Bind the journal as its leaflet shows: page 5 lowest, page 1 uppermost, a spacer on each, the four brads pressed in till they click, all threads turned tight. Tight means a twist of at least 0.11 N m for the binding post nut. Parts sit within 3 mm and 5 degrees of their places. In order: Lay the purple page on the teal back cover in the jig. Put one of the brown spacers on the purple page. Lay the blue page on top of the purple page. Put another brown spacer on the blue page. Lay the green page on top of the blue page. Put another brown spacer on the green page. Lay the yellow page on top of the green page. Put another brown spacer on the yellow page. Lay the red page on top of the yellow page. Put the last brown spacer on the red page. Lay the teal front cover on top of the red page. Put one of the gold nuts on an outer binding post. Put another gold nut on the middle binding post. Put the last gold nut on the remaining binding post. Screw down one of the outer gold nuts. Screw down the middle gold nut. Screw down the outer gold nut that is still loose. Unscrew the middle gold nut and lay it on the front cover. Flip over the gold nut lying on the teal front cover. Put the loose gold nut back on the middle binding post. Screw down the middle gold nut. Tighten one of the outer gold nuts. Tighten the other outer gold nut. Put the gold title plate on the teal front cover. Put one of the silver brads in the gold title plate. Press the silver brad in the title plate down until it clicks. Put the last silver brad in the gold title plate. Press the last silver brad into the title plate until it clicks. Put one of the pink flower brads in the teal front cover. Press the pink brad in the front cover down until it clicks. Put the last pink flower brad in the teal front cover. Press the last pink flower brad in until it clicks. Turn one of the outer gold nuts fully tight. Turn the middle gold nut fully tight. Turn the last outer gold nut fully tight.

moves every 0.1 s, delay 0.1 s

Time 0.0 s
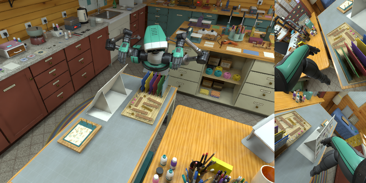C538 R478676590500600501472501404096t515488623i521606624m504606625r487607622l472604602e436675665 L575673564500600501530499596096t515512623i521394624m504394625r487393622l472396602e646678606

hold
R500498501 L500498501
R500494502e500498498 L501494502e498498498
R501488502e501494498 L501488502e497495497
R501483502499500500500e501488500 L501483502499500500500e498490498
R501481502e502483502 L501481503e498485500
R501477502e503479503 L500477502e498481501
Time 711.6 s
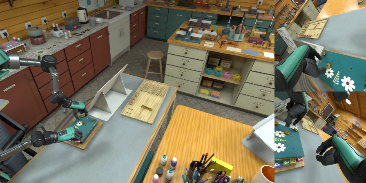C538 R416709414536591523576458550003t515538624i523556626m506556626r490540566l479539560e311681346 L410712456500600500412500453018t515476625i515430626m506456574r490460566l478461559e352650522

hold
Lt500501500i500499500m500500501
L502501501t500508502i501490502m499499512
Lt500521501i502478501m498491532
Lt500530499i505471499m498463546
Lt500527497i508475497m500443537
L501502501t500517497m502453517
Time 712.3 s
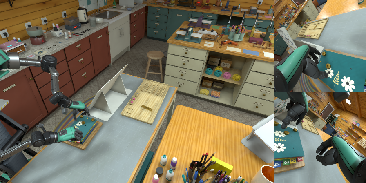C538 R416709414536591523576458550003t515538624i523556626m506556626r490540566l479539560e311680346 L410712456500600500412500453053t515495626i517409627m504446608r490460566l478461559e352650522

Lm502471502
hold
hold
L501504500t500495501i500505500m500508500
L501506500t500489501i500511500m500513500
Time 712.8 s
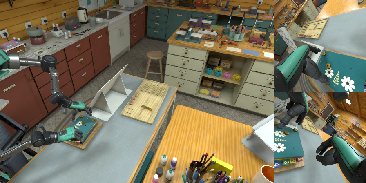C538 R416709414536591523576458550003t515538624i523556626m506556626r490540566l479539560e311680346 L410712456500600500412500453096t515512623i524396625m506395625r490460566l478461559e352650522

L500508500t500487501i500510500m500512500
L500507500t500487500i500506499m500512500
L500507500t500488500i500507499m500512500
L501507500t500488500i500511500m500512500
L501507500t500488500i500511500m500512500
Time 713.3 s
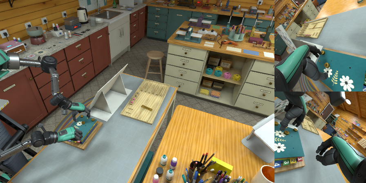C538 R416709414536591523576458550003t515538624i523556626m506556626r490540566l479539560e311680346 L409715455500600500412500453064t515492624i523412625m506416625r490460566l478461559e352651522

L500507500t500489500i500512500m500512500
L500507500t500490500i500512500m500505500
L500507500t500497500i500505500m500505500
Lt500498500i500505500
L501504501i500502500m500501500
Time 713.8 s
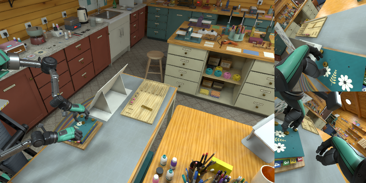C538 R416709414536591523576458550003t515538624i523556626m506556626r490540566l479539560e311680346 L409718455500600500412500453036t515479625i523427626m506429625r490460566l478461559e352653521

L501507501t500494499i500505499m500502499r500500499l501500499
L501512501t500499500i500501500m500501500r500500501l501500500
L501514501t500495499i500503499m500503499r500500499l500500499
L502513501t500501500i500499500m500499500r500500501l500500501
L501511500
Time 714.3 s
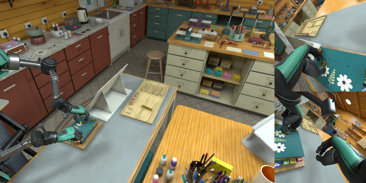C538 R416709414536591523576458550003t515538624i523556626m506556626r490540566l479539560e311680346 L409721455500600500412500453030t515476624i523431625m506431625r490460566l479461559e352654521

L501509500
L501506501m500500501
hold
hold
Lt500496500i500504500m500505500
hold
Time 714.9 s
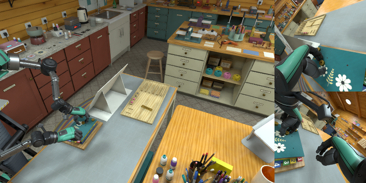C538 R416709414536591523576458550003t515538624i523556626m506556626r490540566l479539560e311680346 L409724455500600500412500453032t515477624i523430625m506430626r490460566l479461560e352655520

Li500504500m500506499
Lt500496500i500504500m500505500
Li500504500m500505500
Lt500496500i500504500m500505500
Lt500496500i500504500m500505500
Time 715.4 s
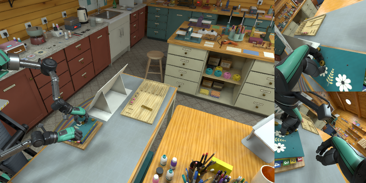C538 R416709414536591523576458550003t515538624i523556626m506556626r490540566l479539560e311680346 L409724455500600500412500453020t515472624i523437625m506438625r490460566l479461560e351655520

Lt500496500i500504500m500503500
Lt500501500i500504500m500499500
Lt500496499i500501500m500502499
Lt500491498i499502499m500505498r500500498l500499498
Lt501488497i499503499m500506498r500500497l501500497
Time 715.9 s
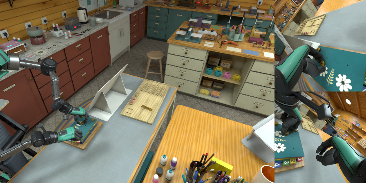C538 R416709414536591523576458550003t515538624i523556626m506556626r490540566l479539560e311680346 L409724455500600500412500453016t515472625i524441626m506441626r490460566l479461560e351655520

Li499504498r500500497l501499497
Lt501489497i500505498m500506498r500500497l501499497
Lt500489497r500500497
Lr500500497l500500498
Lt500488497r500500497l500500498
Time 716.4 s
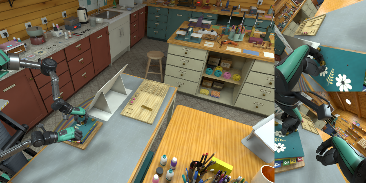C538 R416709414536591523576458550003t515538624i523556626m506556626r490540566l479539560e311680346 L409724455500600500412500453014t516470624i524441625m506442626r490460562l479460556e351655520

L502501501l500500498
L502495501i498505499m500507497r500499497l500499498
L503489503t501487497l500499498
L506489511t501487496i499506498r500499498l500499498
L509494521m499507497r500499498e498490511
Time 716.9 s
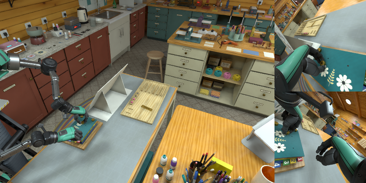C538 R416709414536591523576458550003t515538624i523556626m506556626r490540566l479539560e311681346 L409722455500600500412500453014t516469624i523440625m507442626r490459558l478459552e352655521

L511498528l500499499
L511500527
L508501518t500487496i498507498m499508496r499498499
hold
Lt500486496
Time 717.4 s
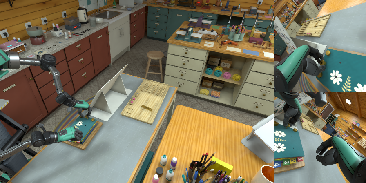C538 R416709414536591523576458550003t515538624i523556626m506556626r490540566l479539560e311680347 L413719466500600500412500453013t516469624i524440625m506442626r490458556l478458551e349651527

Lm500507497
hold
L502502502
L504503503
L504505503
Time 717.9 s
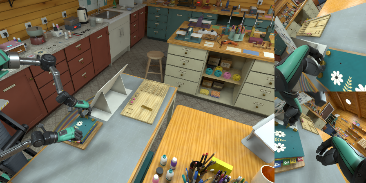C538 R416709414536591523576458550003t515538624i523556626m506556626r490540566l479539560e311680347 L413719466500600500412500453013t516469624i524440625m506442625r490457556l478458551e349651527

L503506501
L502507501
L502507501
L501508501
L501508501
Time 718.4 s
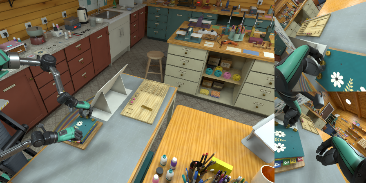C538 R416709414536591523576458550003t515538624i523556626m506556626r490540566l479539560e311680347 L414721467500600500412500453013t516469624i524440625m506442625r490457556l478458551e349652527

L501507501
hold
hold
R498507514
R495513526
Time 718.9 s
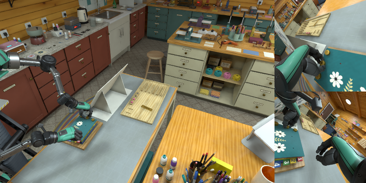C538 R416709414536591523576457550003t515538624i523556626m506556626r490540566l479539560e311680347 L414723467500600500412500453013t516469624i524440625m506443625r490457556l478458551e349652526

R492516534
R493516533
R493517530
R495519524
R497519514
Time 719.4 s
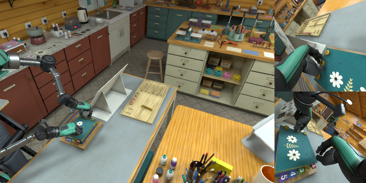C538 R411717429535591523576458550003t515538624i523556626m506556626r490540566l479539560e310686356 L414723467500600500412500453013t516469624i524440625m506443625r490457556l478458551e349652526

R500519506
R501517502
R502513501
hold
hold
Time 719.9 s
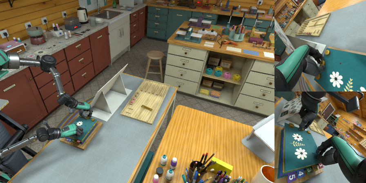C538 R410723431536590523576457549000t515542623i523556626m506556626r490540566l479539560e308688360 L414723467500600500412500453013t516469624i524440625m506443625r490457556l478458551e349652526

R502507501t500494502 Lt499486496i499508497
hold
Rt500493503
Rt501492503 L502502500e505494497
Rt501491503 Le509486497
Rt501490503 Le512480495
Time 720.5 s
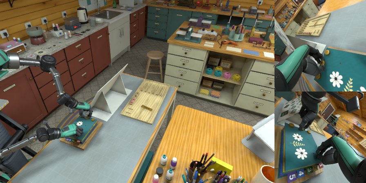C538 R410723431536590523576457549000t515542623i523556626m506556626r490540566l479539560e308688360 L414723467500600500412500453012t515468624i524440625m506443625r490457556l478458551e349652526

Rt501490503 Le512477495
Rt501489503 L503502499e512476493
Rt501488502 L503502499499500500500e512476492
Le511476491
Rt501487502 Le510478491
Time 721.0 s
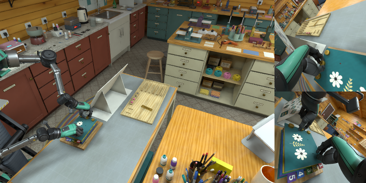C538 R410722431536590523575457549000t515541624i523556626m506556626r490540566l479539560e309688360 L414723467500600500412500452012t514468624i524441625m505442625r490457556l478458551e354641525

hold
Rt501487503 L502501500t502486496i498508497
Rt502487503
Rt502486503
hold
Rt502486504
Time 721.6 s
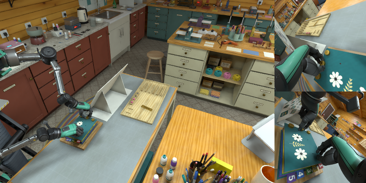C538 R411722431536590524575457549002t515539623i523556626m506556626r490540566l479539560e309688360 L414723467500600500412500452012t514469624i524441625m505442625r490457556l478458551e357635523

Rt502485504 L502501499t502487496m501506497
L502502499500502500500
L502502499500517500500t503488497i498507498m500506498
Rt502485503 L502502499500537500500e490489519
L502502499501550500500
Rt501484503 L501503500501554501500t502488497
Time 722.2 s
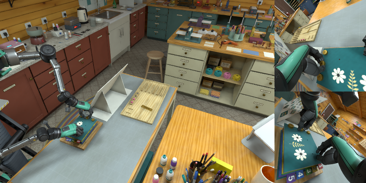C538 R411722431536590524575457549002t515539624i523556626m506556626r490540566l479539560e309688360 L414723467500600500402500482013t515469624i523441625m506442626r490457556l478458551e354634527

L501504500501554501500e491484514
L500504499500553502500e500475502
L501503500500538501500e504477496
Rt502484502 L502503500499518500500
Rt502483502
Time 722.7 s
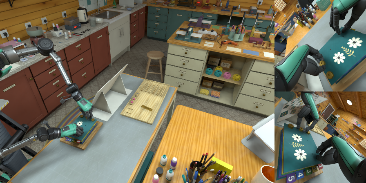C538 R411722432536590524575457549002t515539624i523556626m506556626r490540566l479539560e309688360 L414723467500600501417500555013t516469625i523441625m506442626r490457556l478458551e351624532

hold
Lt500488497
Lt500492498i499504499m500503499
L501503501500498501500t500498500i500501500m500501500
L501503501500491501500t500501500i500499500m500499500
L501504501500473501500t500501500i500499500m500499500
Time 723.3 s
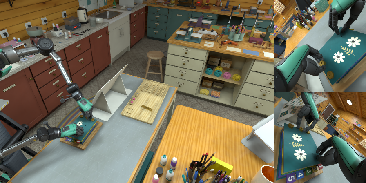C538 R411722431536590524575457549003t515538623i523556626m506556626r490540566l479539560e309688360 L414723467501600500419501558014t516470625i523440626m506442626r490457556l478458551e351624532

Rt501484504 L502503501499456500500t500502500i500498500m500498500
Rt501485504 L503501502499446499500t500503500i500497500m500499499
L503500502499444499500t500506500i500493500m500492499r500501502l500501501
L503500501499444499500t500503499m500491498r501504504l501502505e519513469
L503500500500445499500t500492499i500506499m501505499r500503510l501503509
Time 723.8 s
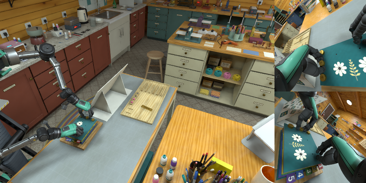C538 R411722431537590524575457549003t515539624i523556626m506556626r490540566l479539560e309688360 L413724467499600499400499494023t515474625i523436626m506436626r490457556l478458551e351635531

L503500500500445499500t500492500i500506500m500505500l501502507
L502502501500445500500i500506500e518516457
L501502501500445500500t500501500i500505500
L501501501500445500500t500496499i500502499m500503499
L500501501500445500500t501491497i499503498m500505498r500499498l500500498e509515457
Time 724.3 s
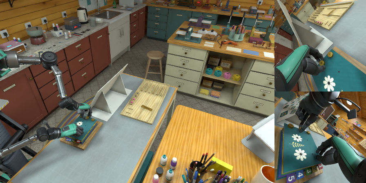C538 R411722431537590524575457549003t515539624i523556626m506556626r490540566l479539560e309688360 L414723467500600499445499417017t515469625i524439626m506437626r490460566l479461559e360642514

L500502501500452501500t501488497i499505498m500506498r500500497l501500497
L500503500501473501500i499506498
L501504501501498501500i499508498r500500497l501499497
L502504501500526500500r500500497
L503504502500544500500l500500498e497487530
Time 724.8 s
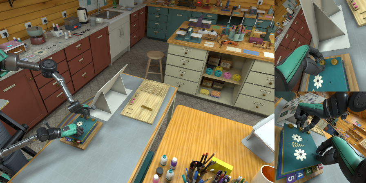C538 R411722431536590524575457549003t515538624i523556626m506556626r490540566l479539560e309687360 L414723466500600500501500400013t515467624i524439625m506439625r490460562l479461556e362647501

L502503502500553500500r500499497l500500498e495483536
Rt502485502 L503503501501555500500
L503504501501556500500i498506498r500499497l500499498
L503504501501555500500e486484537
L502503501500555501500e484483536
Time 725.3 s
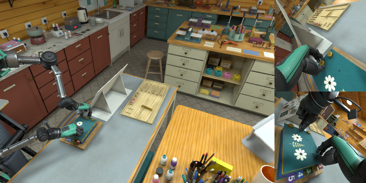C538 R411722431536590524575457549002t515539624i523556626m506556626r490540566l479539560e309687360 L414724467500600500427500432013t515468624i524440625m506440625r490459558l478460553e358640518

L502504501500555501500t502488496r500499499l500499499
L502504502501555500500e483487528
L502504502501554500500e486484522
L501504501500552501500m500502499r500499499l500499499e493482512
Rt502485504 L501505501500547501500t500491498i500504499e501478501
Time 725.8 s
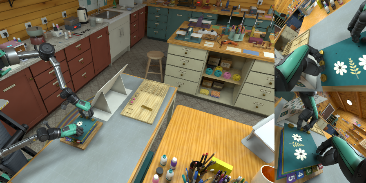C538 R411722431537590524575457549003t515538623i523556626m506556626r490540566l479539560e309688360 L414724467500600501401500517013t516468624i523440625m506440625r490458557l478459552e350633533

L502503501500530500500t500497500i500502500m500501500e502484499
L502501501500510500500t500501500i499500500m500501500r500501501l500501501
Rt502486503 L501502501499486500500t500501500i499499500m500499500
L502501501499467500500t500502500i500498500m500498500
L503501502499454499500t500502500i500498500m500498500
